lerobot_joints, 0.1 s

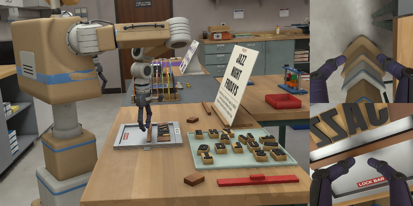R joints 95 33 -116 135 -70 -15 -22, 250 -234 42, 0 -1 -100, -85 -52 0, 22, tips 0 -19 146, 0 19 147. L joints 116 46 -122 132 -69 3 -53, 299 299 117, 0 1 -100, 71 -70 0, 56, tips 0 37 146, 0 -36 147. Torso joints 503. Base. Camera -464 -1304 467, 57 79 -25, 80 -59 -6
{"right_j1.pos": 94.6, "right_j2.pos": 32.5, "right_j3.pos": -116.4, "right_j4.pos": 134.9, "right_j5.pos": -70.5, "right_j6.pos": -15.0, "right_j7.pos": -22.5, "right_grip.pos": 17, "right_thumb_x.pos": 0.0, "right_thumb_y.pos": -19.5, "right_thumb_z.pos": 145.8, "right_index_x.pos": 0.0, "right_index_y.pos": 19.0, "right_index_z.pos": 146.7, "left_j1.pos": 115.5, "left_j2.pos": 46.4, "left_j3.pos": -121.5, "left_j4.pos": 131.6, "left_j5.pos": -69.5, "left_j6.pos": 3.3, "left_j7.pos": -53.2, "left_grip.pos": 44, "left_thumb_x.pos": 0.0, "left_thumb_y.pos": 36.6, "left_thumb_z.pos": 145.8, "left_index_x.pos": 0.0, "left_index_y.pos": -35.8, "left_index_z.pos": 146.5, "t1.pos": 502.8, "forward.pos": 0.0, "left.pos": 0.0, "turn_left.pos": 0.0}

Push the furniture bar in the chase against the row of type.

{"right_j1.pos": 94.2, "right_j2.pos": 31.9, "right_j3.pos": -117.0, "right_j4.pos": 134.9, "right_j5.pos": -69.8, "right_j6.pos": -15.8, "right_j7.pos": -38.4, "right_grip.pos": 18, "right_thumb_x.pos": 0.0, "right_thumb_y.pos": -19.6, "right_thumb_z.pos": 145.8, "right_index_x.pos": 0.0, "right_index_y.pos": 19.2, "right_index_z.pos": 146.0, "left_j1.pos": 115.8, "left_j2.pos": 46.4, "left_j3.pos": -121.4, "left_j4.pos": 131.7, "left_j5.pos": -69.6, "left_j6.pos": 3.6, "left_j7.pos": -53.2, "left_grip.pos": 44, "left_thumb_x.pos": 0.0, "left_thumb_y.pos": 36.5, "left_thumb_z.pos": 146.2, "left_index_x.pos": 0.0, "left_index_y.pos": -36.2, "left_index_z.pos": 146.6, "t1.pos": 501.5, "forward.pos": 0.0, "left.pos": 0.0, "turn_left.pos": 0.0}
